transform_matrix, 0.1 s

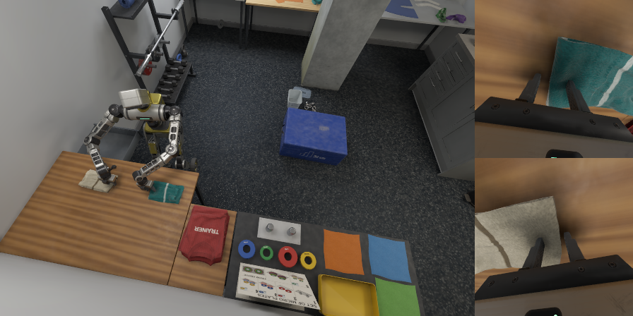R 514 -271 842, 8 -15 -98, 14 98 -14, 40. L 555 43 841, 12 13 -98, 14 98 14, 51. Base. Camera 1089 690 2361, -49 1 -87, -3 100 2
right matrix: -0.986 0.143 0.083 0.514 0.129 0.980 -0.153 -0.271 -0.103 -0.140 -0.985 0.842; gripper: 0.040
left matrix: -0.983 0.140 0.122 0.555 0.155 0.980 0.126 0.043 -0.102 0.143 -0.984 0.841; gripper: 0.051
base: 0.000 0.000 0.000

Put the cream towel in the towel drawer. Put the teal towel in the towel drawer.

right matrix: -0.986 0.143 0.083 0.514 0.130 0.980 -0.152 -0.273 -0.103 -0.139 -0.985 0.839; gripper: 0.035
left matrix: -0.983 0.140 0.122 0.555 0.155 0.980 0.126 0.046 -0.102 0.142 -0.985 0.839; gripper: 0.039
